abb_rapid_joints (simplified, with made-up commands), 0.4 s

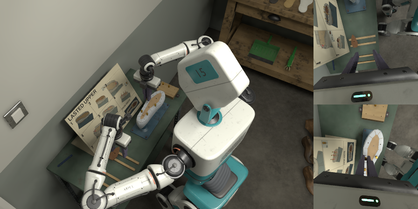R joints 107 15 -94 88 -74 91 -32, 452 -21 166, 0 0 -100, -97 -26 0, 9. L joints 105 74 -85 131 106 -101 -17, 320 293 167, 0 -1 -100, -97 -25 0, 56. Torso joints 305. Base. Camera -216 607 1359, 41 -43 -81, -71 -70 1
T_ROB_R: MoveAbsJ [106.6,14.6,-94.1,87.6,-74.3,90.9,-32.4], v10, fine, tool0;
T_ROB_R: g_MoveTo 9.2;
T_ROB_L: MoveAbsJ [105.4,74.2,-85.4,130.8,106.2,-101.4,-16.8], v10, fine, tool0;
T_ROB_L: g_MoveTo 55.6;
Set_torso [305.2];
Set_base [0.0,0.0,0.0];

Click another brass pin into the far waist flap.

T_ROB_R: MoveAbsJ [104.8,14.8,-95.2,88.5,-75.9,89.2,-32.0], v50, fine, tool0;
T_ROB_R: g_MoveTo 0.2;
